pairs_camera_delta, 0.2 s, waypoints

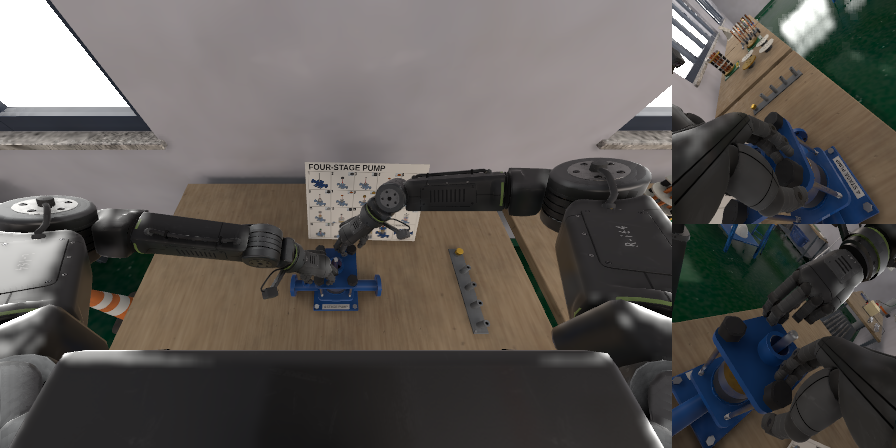R 44 68 621, 1 53 85, -94 30 -17, 34, tips 11 16 104, 20 62 105, 5 63 105, -8 33 51, -18 34 46. L -44 143 573, -2 55 84, -100 6 -6, 32, tips 13 -17 104, 21 -62 105, 5 -62 105, -8 -35 49, -18 -35 43. Base. Head 0 57. Camera 1588, 0 -54 -84

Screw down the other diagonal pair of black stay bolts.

R: position x=-3 y=+1 z=-2 rotation rx=-0.8 ry=-19.0 rz=-28.3 grip=-3 thumb thumb_x=+1 thumb_y=+4 thumb_z=+0 index index_x=+0 index_y=-3 index_z=+0 middle middle_x=+0 middle_y=-2 middle_z=+0 ring ring_x=+0 ring_y=+0 ring_z=+4 little little_x=+1 little_y=-1 little_z=+4 | L: position x=+0 y=-1 z=+0 rotation rx=+0.9 ry=-18.0 rz=-28.9 grip=-3 thumb thumb_x=-1 thumb_y=-3 thumb_z=+0 index index_x=-1 index_y=+3 index_z=+0 middle middle_x=+0 middle_y=+3 middle_z=+0 ring ring_x=-1 ring_y=+1 ring_z=+6 little little_x=+1 little_y=+2 little_z=+7 | base forward=+0 left=+0 turn_left=+0.0
